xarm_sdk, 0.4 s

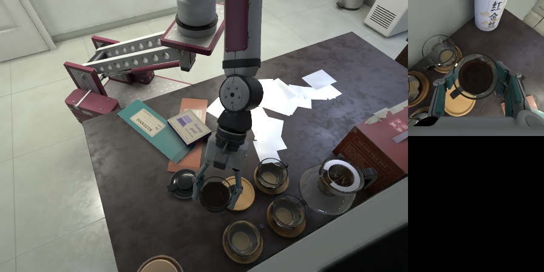R 602 -653 74, 0 -59 -81, -100 1 0, 74. Camera 640 -847 608, -18 54 -82, 94 33 0
arm.set_servo_cartesian([602.0, -653.5, 74.0, -179.9, -35.9, -90.4])
arm.set_gripper_position(521)

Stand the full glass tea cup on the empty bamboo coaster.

arm.set_servo_cartesian([606.1, -649.9, 74.8, -179.9, -35.9, -90.3])
arm.set_gripper_position(453)
